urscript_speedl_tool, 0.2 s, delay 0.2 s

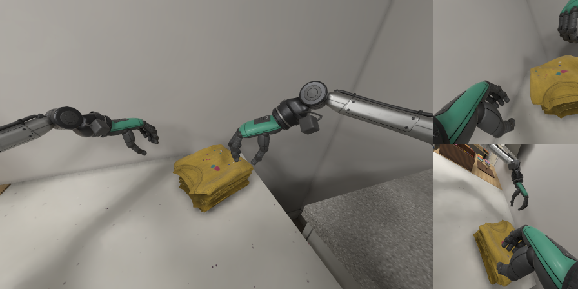R 83 278 369, -11 99 4, -96 -12 26, 32, tips 15 23 124, 21 70 126, 4 71 126, -13 71 122, -28 73 109. L -223 295 457, 29 94 20, -48 32 -82, 37, tips 15 -21 124, 21 -72 125, 4 -73 125, -13 -73 122, -28 -75 110. Base. Head -2 22. Camera 1271, 0 53 85, 100 -1 0

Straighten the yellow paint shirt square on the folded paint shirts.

speedl(in_tool([0.005, -0.010, 0.001, -0.02, 0.01, -0.04]), a=5) # right
rq_move(170) # right
set_thumb([0.000, 0.000, 0.000]) # right
set_index([0.000, 0.000, 0.000]) # right
set_middle([0.000, 0.000, 0.000]) # right
set_ring([0.000, 0.000, 0.000]) # right
set_little([0.000, 0.000, 0.000]) # right
speedl(in_tool([0.040, -0.025, 0.004, -0.19, -0.01, -0.39]), a=5) # left
rq_move(135) # left
set_thumb([0.004, 0.011, 0.000]) # left
set_index([0.000, -0.005, 0.000]) # left
set_middle([0.000, -0.016, 0.003]) # left
set_ring([0.000, 0.000, 0.000]) # left
set_little([0.000, -0.007, 0.000]) # left
set_base([0.000, 0.000, 0.00])
set_head([0.00, 0.00])
